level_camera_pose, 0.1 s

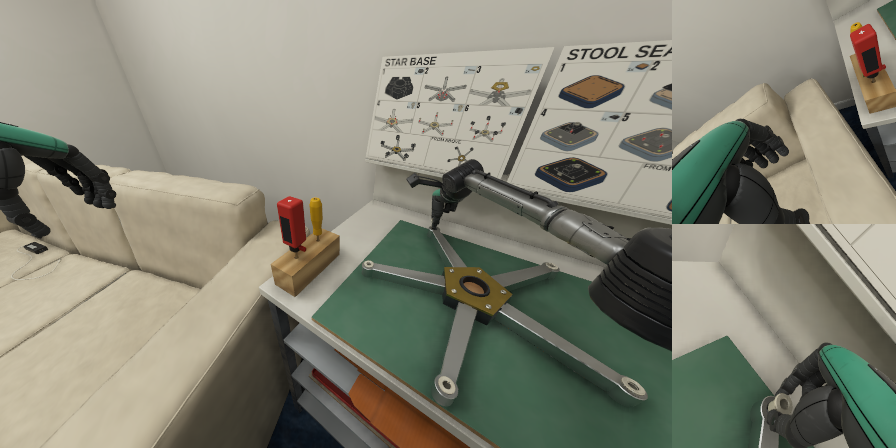R 306 367 589, 6 100 5, 28 -6 96, 5, tips 16 32 124, 16 58 125, 7 45 63, -10 43 56, -22 42 51. L -364 154 271, 0 100 -1, -20 -1 -98, 62, tips 15 -8 124, 21 -85 126, 4 -85 125, -12 -86 122, -27 -88 109. Base. Head 0 20. Camera 437, 0 54 84, 100 0 0
R576592397506600505528494596005t500500500i500500500m500500500r500500500l500500500 L409538318500600499480499402062t500500500i500500500m500500500r500500500l500500500 B500500500 E500500

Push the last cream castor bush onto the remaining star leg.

R577592397506600505528493596000t499507498i501493498 L409538318501600499480499402062t499501500l500501500
